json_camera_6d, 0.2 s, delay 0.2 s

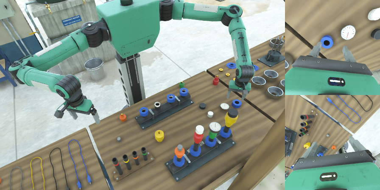R -260 110 852, 11 69 72, -95 -14 28, 110. L 580 17 1157, 10 68 72, -94 -18 30, 73. Base. Camera 983, -11 -68 -72
{"right": {"position": [-0.260, 0.110, 0.852], "rotation": [-0.289, 0.714, -0.638, -0.951, -0.138, 0.277], "gripper": 0.110}, "left": {"position": [0.580, 0.017, 1.157], "rotation": [-0.334, 0.708, -0.622, -0.937, -0.178, 0.301], "gripper": 0.073}, "base": [0.000, 0.000, 0.000]}

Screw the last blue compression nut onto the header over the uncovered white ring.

{"right": {"position": [-0.259, 0.110, 0.852], "rotation": [-0.289, 0.715, -0.637, -0.951, -0.138, 0.276], "gripper": 0.110}, "left": {"position": [0.607, 0.034, 1.177], "rotation": [-0.278, 0.716, -0.641, -0.955, -0.133, 0.265], "gripper": 0.073}, "base": [0.000, 0.000, 0.000]}
